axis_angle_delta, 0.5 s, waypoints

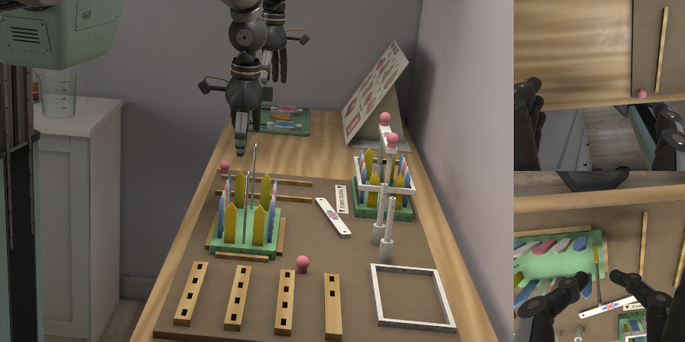R 446 25 176, -1 7 -100, -17 98 8, 24, tips 0 -22 144, 23 100 132, 0 20 146, -23 97 134. L 407 426 228, 0 0 -100, 0 -100 0, 126, tips 0 76 145, 23 -74 147, 0 -74 147, -23 -74 147. Base. Camera 817 -1439 631, -21 92 -32, 97 24 7

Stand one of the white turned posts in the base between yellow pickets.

right position: 0.0 0.0 2.4; rotation: -0.66 0.71 0.23 0.2; gripper: 2.4; thumb: 0.0 -0.1 0.0; index: 0.0 0.3 -0.3; middle: 0.0 0.1 0.0; ring: 0.0 0.5 -0.5
left position: 0.0 0.0 0.0; rotation: 0.89 0.46 0.02 0.1
base: 0.0 0.0 0.0
